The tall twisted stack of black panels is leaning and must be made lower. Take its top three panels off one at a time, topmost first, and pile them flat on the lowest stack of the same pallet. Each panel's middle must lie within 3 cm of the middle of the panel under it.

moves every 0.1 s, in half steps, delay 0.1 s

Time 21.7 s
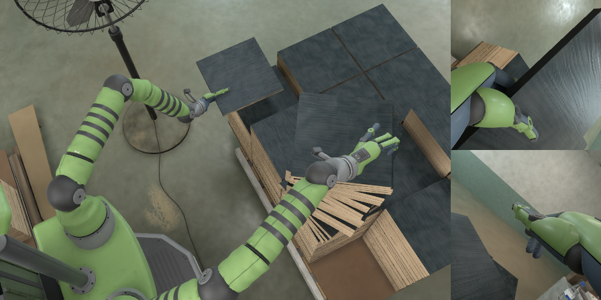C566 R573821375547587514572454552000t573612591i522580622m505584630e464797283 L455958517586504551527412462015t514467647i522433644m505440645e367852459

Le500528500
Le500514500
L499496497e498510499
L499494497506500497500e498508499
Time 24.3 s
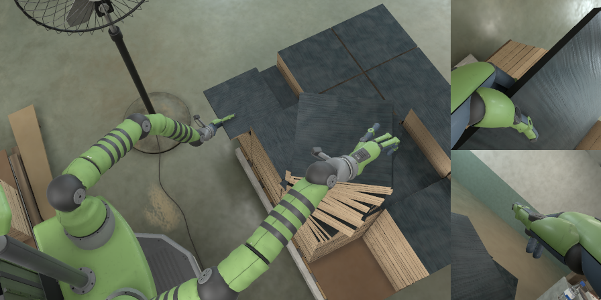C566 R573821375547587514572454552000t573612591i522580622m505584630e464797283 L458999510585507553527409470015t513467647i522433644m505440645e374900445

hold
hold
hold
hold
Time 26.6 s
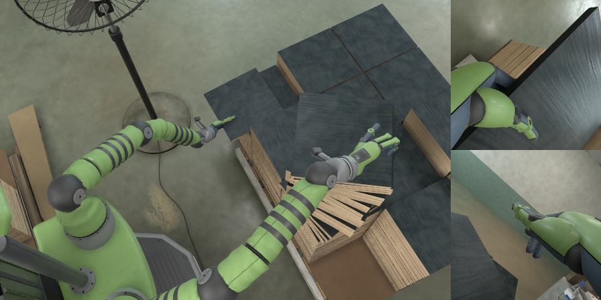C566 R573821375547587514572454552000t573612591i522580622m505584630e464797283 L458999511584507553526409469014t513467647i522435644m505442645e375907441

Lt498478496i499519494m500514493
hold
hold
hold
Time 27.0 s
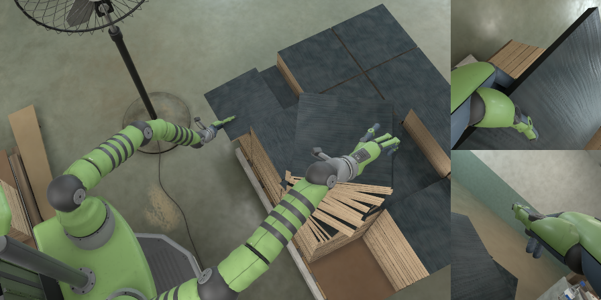C566 R573821375546587514572454552000t573612591i522580622m505584630e464797283 L458999511584507553526409469014t513467647i522434645m505441645e374906441

hold
L501498498500500500500t499488499i500511497m500509496
Lt500499500i500501500m500501500
L501500498t500501500i500499500m500499500
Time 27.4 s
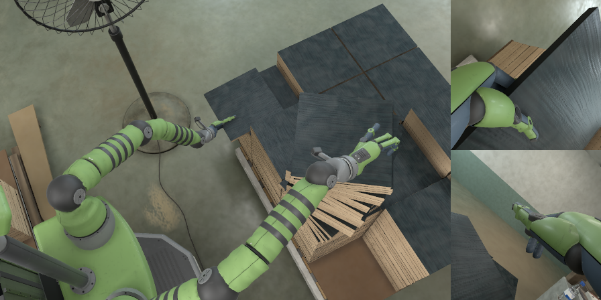C566 R573821375547587514572454552000t573612591i522580622m505584630e464797283 L458999511584507553527409470015t514468647i522434645m505441645e374905442

Lt499500500i500498500m500498500
Lt499500500i500498500m500498500
Lt499501500i500498500m500498500
Lt499512500i500494499m500493499
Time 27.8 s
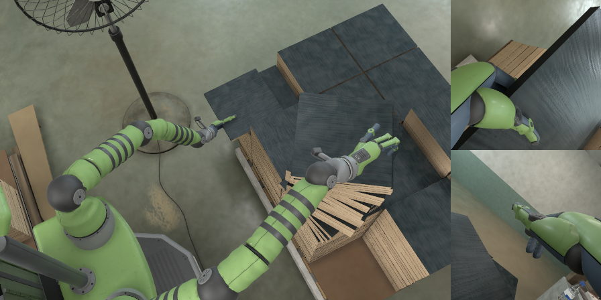C566 R573821375547587514572454552000t573612591i522580622m505584630e464797283 L459999511584507553527409469022t514472648i522431645m505438646e375906441

L494502494t500521499i500489499m501489499
L480500487t501525497i501490499m501489499
L462496478t501512498i501495500
L437496465t501502499i501501500
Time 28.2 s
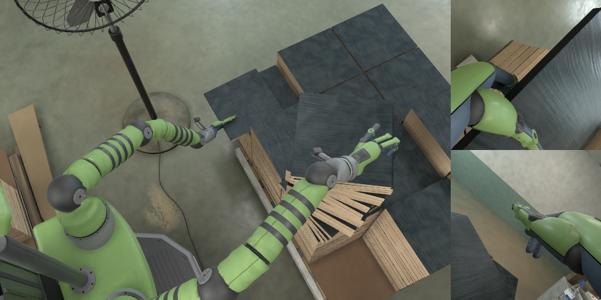C566 R573821375547587514572454552000t573612591i522580622m505584630e464797283 L457999509584507553527409469058t515496646i523420644m506426644e373905443

L415496455i500503500
L401492456497500501500i500504500
L399484468496502503500i500504500
L408468504492504507500e442432550
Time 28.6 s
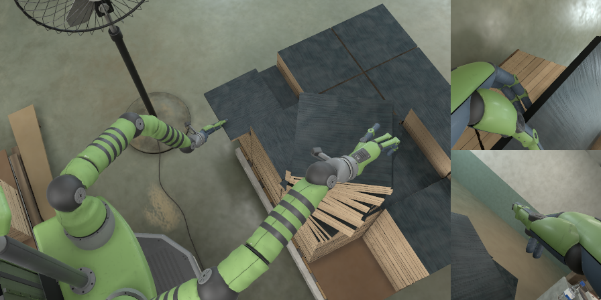C566 R573821375547587514572454552000t573612591i522580622m505584630e464797283 L445999504584508553527409470053t515493646i523424644m506425644e367901448

L427456540488506509500
L461454561488504509500
L495464562489504508500
L531478552493502505500
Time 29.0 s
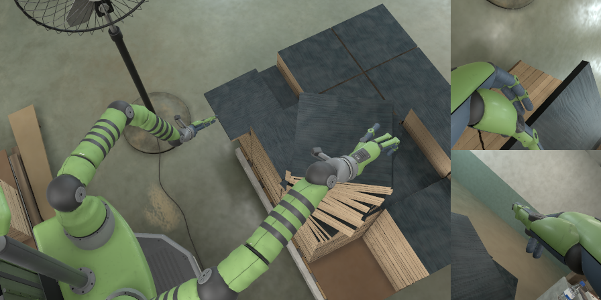C566 R573821375547587514572454552000t573612591i522580622m505584630e464797283 L435999509585514551530408474052t515493646i523426644m506425644e359891455

L556488543
L573492537
L585494536
L591494535
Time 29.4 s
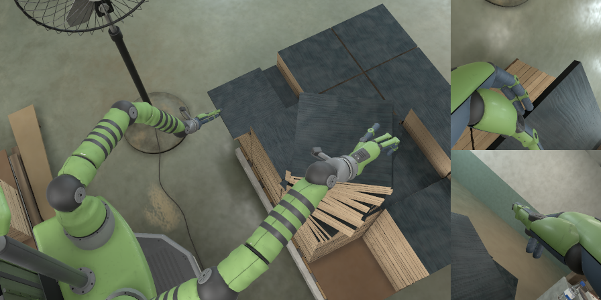C566 R573821375547587514572454552000t573612591i522580622m505584630e464797283 L442999516585517550532408477052t515493646i523425644m506425644e363889455

L589494534m500501500
L580494529m500501499
L566496526
L544496516
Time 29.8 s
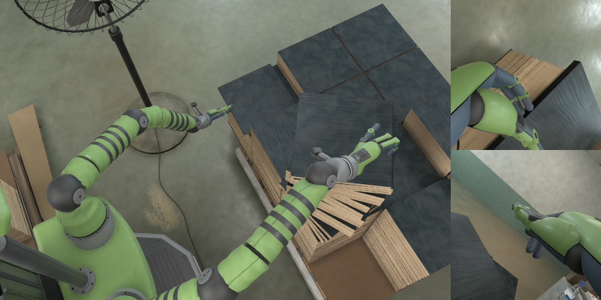C566 R573821375547587514572454552000t573612591i522580622m505584630e464797283 L455999521585517550532408477052t515493646i523425644m506426643e372895448

hold
Lm500499501
hold
hold
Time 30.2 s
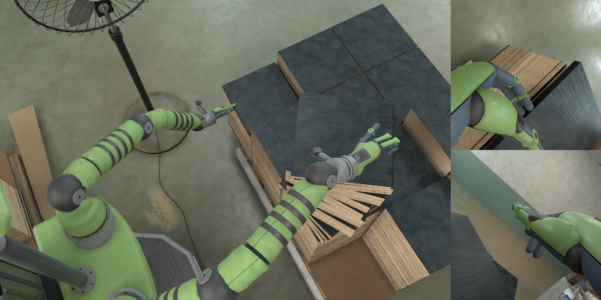C566 R573821375547587514572454552000t573612591i522580622m505584630e464797283 L459999522585517550532408477052t515493646i523425644m506426643e376899444

L501496498
hold
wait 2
R507514499501500498500 L483486490t500502500i500499500m500499500
R517534503503500495500 L468472480t500507499i500493500m500493500
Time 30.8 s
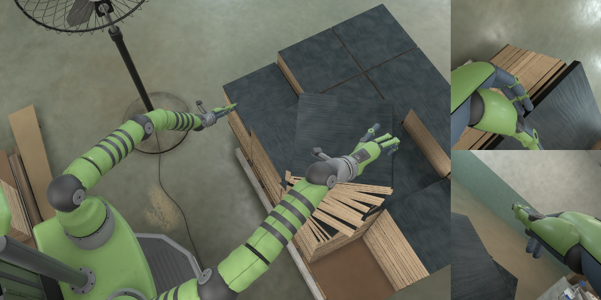C566 R573821375547587514572453552000t573612591i522580622m505584630e464797283 L459999522585517550532408477053t515493646i523426644m506425644e376899445

R530562508505500491500 L454446463t500510499i500490500m500491500e472398558
R542582512509500489500 L454422447500502500500
R552592513509498489500 L470398431499504502500t500504499
R559596513509498489500 L492380420498504503500
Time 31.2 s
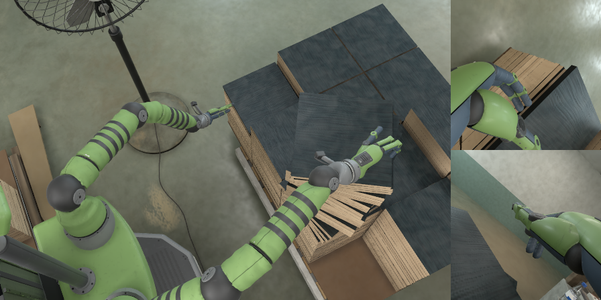C566 R579832377551585516570449550000t573612591i522580622m505584630e466801285 L453995516585517550532408476071t515503645i523416644m506416644e372882454

R564584504 L515370412498506503500m500499500
R564568499504500493500 L526366409498506503500e535344503
R558554494 L531366407500506504500e538350489
R543548492 L531364407500506504500e540350479
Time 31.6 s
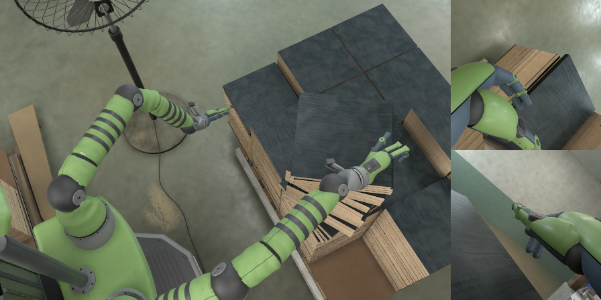C566 R588842378553583518568445549000t573612591i522580622m505584630e470809288 L455978504586519547533409476072t515503644i523416644m506416644e374864456

R519542495 L531364407500506504500
R492534498 L531364407498506503500
R467520506 L530366409498506503500
R446510515 L530366409497506505500
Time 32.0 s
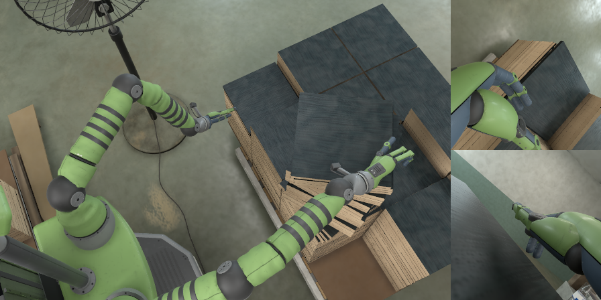C566 R591849378554582519567445549000t573612591i522580622m505584630e473815290 L460958491587521545535409476072t515503644i523416644m506415644e379842453

R431504525 L530366409497506505500
R424502533 L531366407498506503500
R416500544 L531366407498506503500
R415500546i500497499 L530366409500508504500e511378424
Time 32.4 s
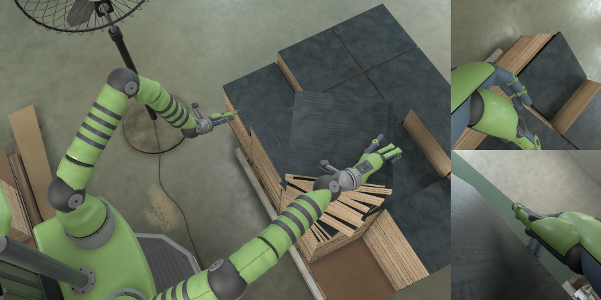C566 R581850382554582519567444548000t573612591i522582622m505584630e467805290 L465936475588524541536410476072t515503644i523416644m506415644e382817443

R415500546 L529366411500508504500e506380421
R414500548i501497499 L528366410498510503500e497384416
R421498543i501497499 L527368412499510502500
R433498538 L525368411499512502500
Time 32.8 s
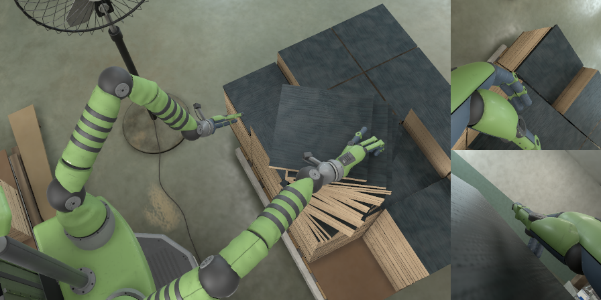C566 R569850389554582519568444548000t573612591i522580622m505584630e463799291 L470916462589527537537411475072t515503644i523416644m506415644e382798431

R452498524 L525368411499514502500
Ri501498500 L525366411500516500500
R484496507 L525366411500516500500
L522366412500518500500
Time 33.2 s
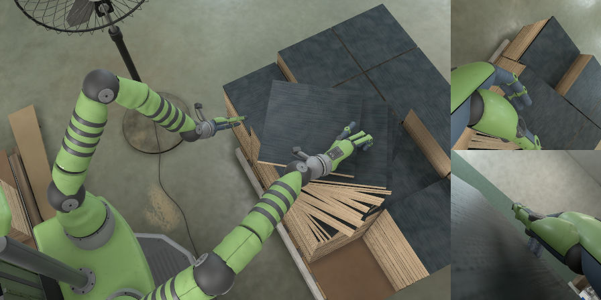C566 R564850392554582519568444548000t573612591i523579622m505584630e461797292 L473897448591527530536411472072t515503644i523416644m506415644e376783418

L522366412498518499500
R495498502 L519366412498520499500
L519366412499522497500
Ri500499499 L519366412499524497500
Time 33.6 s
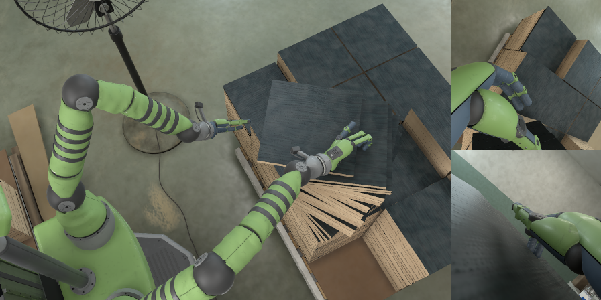C566 R564850392554582519568445548000t573612591i523579622m505584630e461797292 L477877434594527521533411469072t515503644i523416644m506415644e367772407

L517366413500524496500
L517366413500526496500
L515370417500528496500
L515376421500528496500
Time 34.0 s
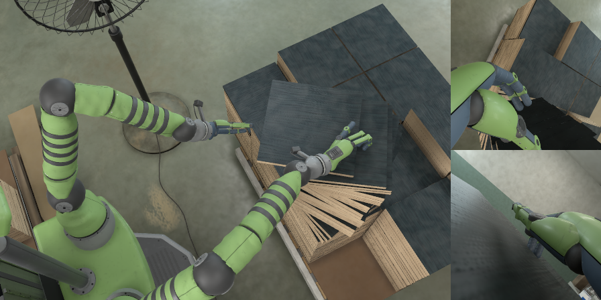C566 R564850392554582519568445548000t573612591i522580622m505584630e461798292 L480859423596526511528410466072t515503644i523416644m506415644e358767402

L509396434501524498500
L508420449501518498500
L503450465501512498500
hold
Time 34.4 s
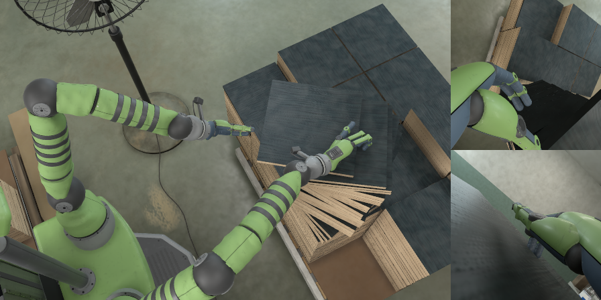C566 R564850392554582519568445548000t573612591i522580622m505584630e461798292 L481844412597524499522410463072t515503644i523416644m506415644e349764401

Ri500499500
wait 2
L498498499
hold
R500492500 L506498501t500495501i500505500m500505500
R510480499i500499499 L521498507500502500500
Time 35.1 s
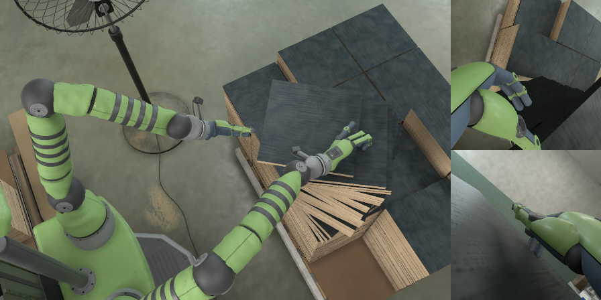C566 R564850392554582519568444549000t573612591i522580622m505584630e461798292 L482842411597524497521410462072t515503644i523416644m506415644e348764400

R521460491 L541498509500504500500t500495501i500505500m500505500
R532440479499500502500i500500499 L561500509500506500500t500495501i500505500m500505500
R539422460497500505500i500501500 L579498503500506500500i500505500m500505500
R536412444495500509500 L588498494500506500500t500496501i500505500m500505500
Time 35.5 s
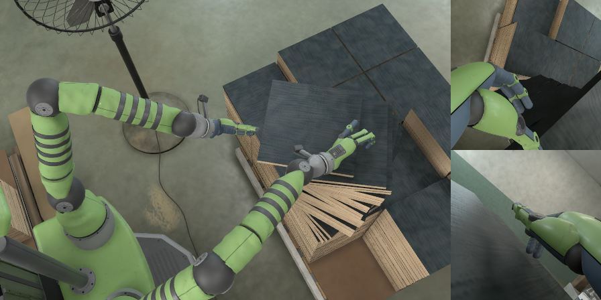C566 R567845391554582518568445549000t573612591i522579621m505584630e461798292 L488842412597524495520410462058t515496646i523423644m506423644e355766402

R529408432494500510500 L591498489500506500500t500496500i500505500m500505500
R523412426492500509500i500500501 L589498484500508500500i500506500m500505500
R519420430492500509500 L582498484t500497500i500505500m500505500
R513436443493500508500 L568498485t500495501i500506500m500505500
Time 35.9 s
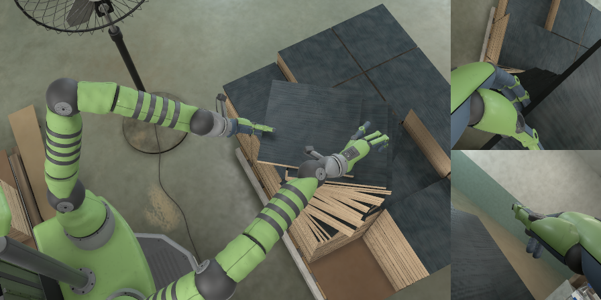C566 R571833382550585516570449550000t573612591i522580621m505584630e462797287 L500842411597524492520410461048t515492646i523429644m506429644e364769403

R508454461 L548498488t500495501i500506500m500505500
R504474477498500503500 L527498492t500496500i500506500m500505500
Lt500497500i500506500m500505500
Lt500497500i500501500m500506500
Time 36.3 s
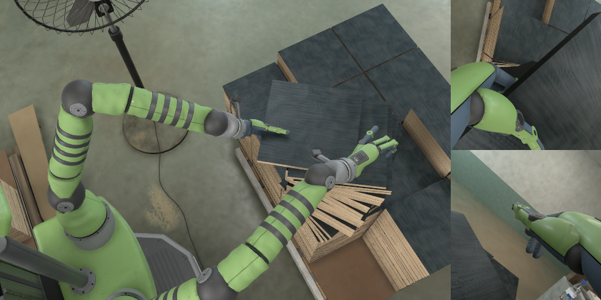C566 R573825375547587514572453551000t573612591i522580622m505584630e463797283 L510842409597525491519410461035t515486647i523436644m506436644e372772404

Lt500496500m500506500
Lt500496500m500506500
Lt499496500m500506500
Lt499496500m500501499
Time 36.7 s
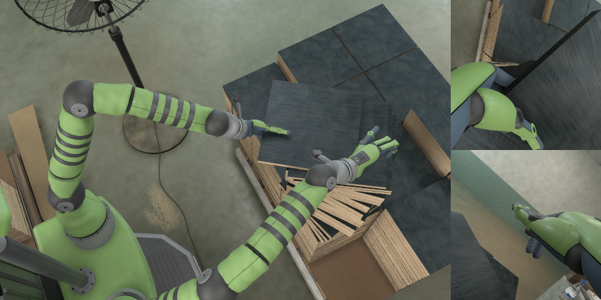C566 R573825374547587514572454551000t573612591i522580622m505584630e464797283 L510842409597524491519410461028t515482647i523435645m506442644e372772404

Lt500496500m500500499
Lt500496500
Lt500496500
Lt500496499
Lt500496499
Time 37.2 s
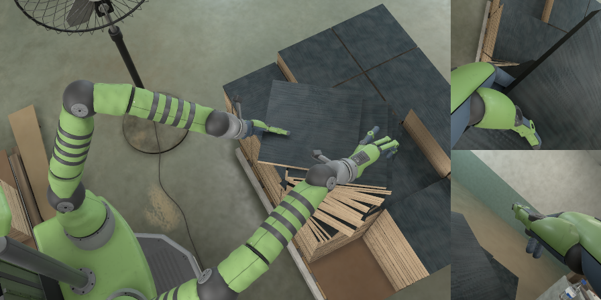C566 R573825374547587514572454551000t573612591i522580622m505584630e464797283 L510842409597524491519410461022t515476647i523435645m506442644e372772404

L498494499501500498500t500495499
L498488499501500494500t500494500i499507498m500503499
L497478498500500488500t500484500i498514496m500508497
L497466498500500484500t501474498i497521493m500511495
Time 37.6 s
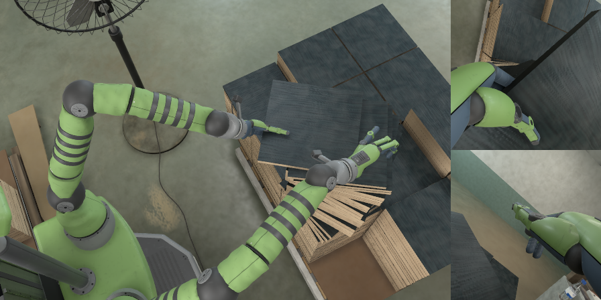C566 R573825375547587514572454551000t573612591i522580622m505584630e464797283 L510842409597523491518410461017t515471646i523435645m506442644e371772403

L497454498500502479500t501474496i497522491m500512494
L496450500500502475500t501477496m499513494
L497446498500502475500t500478496i498523491m499514494
L498454499500500475500
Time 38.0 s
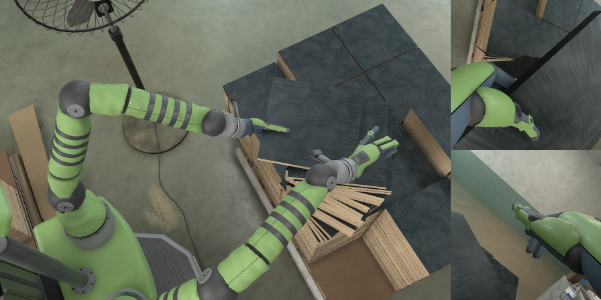C566 R573825375547587514572454551000t573612591i522580622m505584630e463797283 L510836409598514490510408461014t517467647i522434645m506441644e368770402

L498462499501500478500t498477496i499522492
L499472502
Lt496477496i499523492
L499486502501500489500
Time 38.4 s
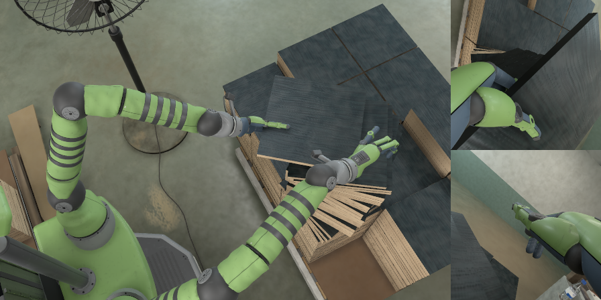C566 R573825375547587514572454551000t573612591i522580622m505584630e463797283 L510831408599507490502408462014t518466647i522433645m505441644e367769400

hold
hold
Lt496478496i498522492
hold
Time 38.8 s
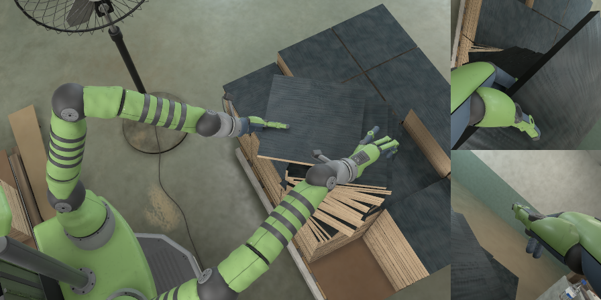C566 R573825375547587514572454551000t573612591i522580622m505584630e463797283 L510831408599505490501408462014t517466647i523434645m505441644e367768399

hold
Lt495478496
hold
L500486504
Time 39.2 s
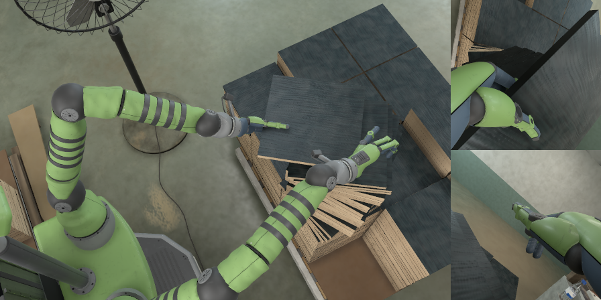C566 R573825375547587514572454551000t573612591i522580622m505584630e463797283 L510831408599505490500408462015t516467647i523433645m505441644e367768399

L502484505
hold
L502484505
hold
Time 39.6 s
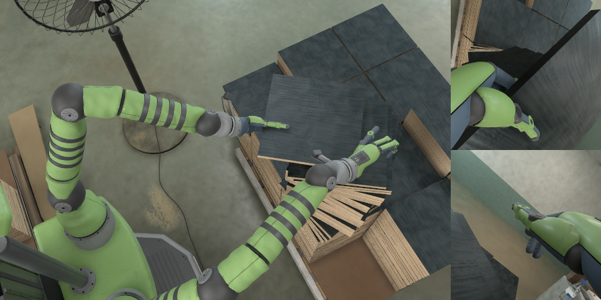C566 R573825375547587514572454551000t573612591i522580622m505584630e463797283 L510831408599505490500408462015t516467647i523434645m505441644e366768399

Lt495478495
hold
hold
L493488517504496493500
